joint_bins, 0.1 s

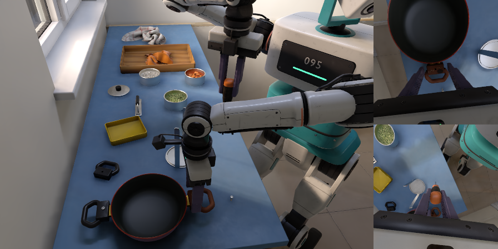R joints 120 40 -84 117 -57 101 -118, 325 -138 264, 0 0 -100, -34 94 0, 28. L joints 104 -9 -121 50 -58 75 18, 544 -44 66, 0 0 -100, -54 -84 0, 70. Torso joints 265. Base. Camera 860 260 660, -53 -57 -63, -74 67 2

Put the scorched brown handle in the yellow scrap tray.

128 128 128 128 128 128 128 37 127 128 128 127 128 128 128 139 128 128 128 128
